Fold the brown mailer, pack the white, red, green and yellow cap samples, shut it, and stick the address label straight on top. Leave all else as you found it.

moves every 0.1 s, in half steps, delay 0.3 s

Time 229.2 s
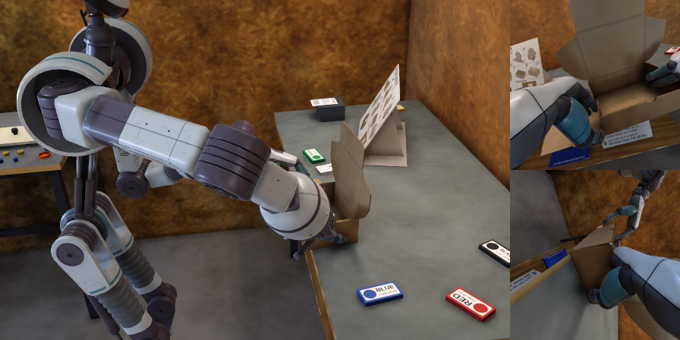C529 R547731567563573528468491594003t522549652i530573654m507572656e482612459 L514725621516594471402511482041t522473653i529411655m506411654e379724662

L501494472497504508500t502489497i500504498m500500499
L501494486498502505500t502486496i500508498m501503499
L502496495t501494498i500504499m500502499
R497516499 L504490500t501501500i500498500m500499500
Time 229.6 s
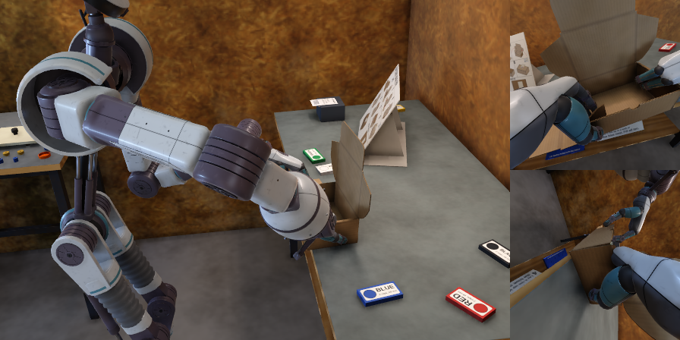C529 R547731567563573528468491594003t522549652i530573654m507572656e482612459 L515724613508595470402503483030t521467653i529417654m505416654e388724661

L505482502t500505501i500495501m500497500
L506468506t500505501i500495501m500497501
L503458510t500504501i500497501m500497501
L501446515i500498500
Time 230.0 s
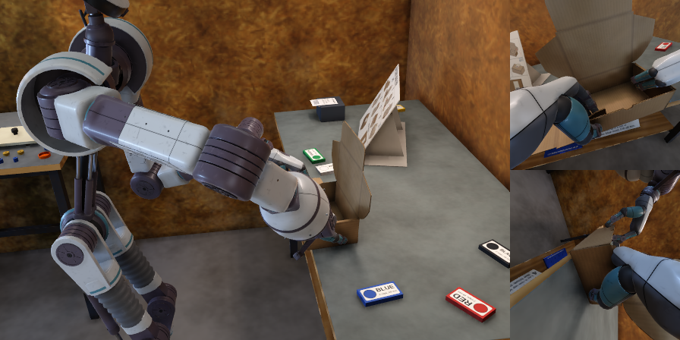C529 R547731566563573528468491594003t522549652i530573654m507572656e482612459 L515723611505595470401500484021t521461651i529421653m506418653e390725660

L497442520t500504500i500496500m500496500
L492450531505502493500t500508500i500492500m500493500
L488466545511504483500t500509500
L481486558515506472500i500495500
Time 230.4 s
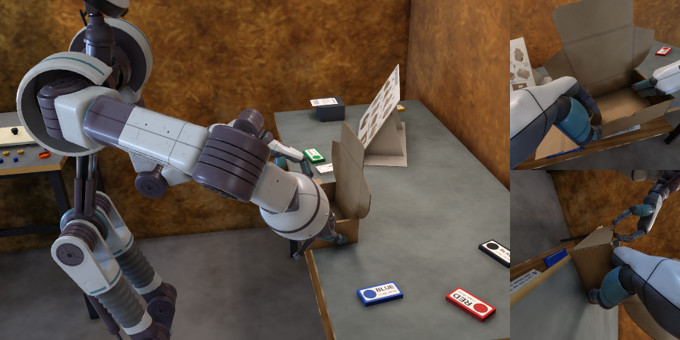C529 R547731566563573528468491595003t522549652i530573654m507572656e482612459 L515715613506595470401501483031t521466653i529416654m506414654e395724661

L475496565516506467500t500504500m500498500
L475502568518506466500
L476502567518506466500t500502500i500499500m500499500
L476510567517506464500t500504500i500497500m500497500
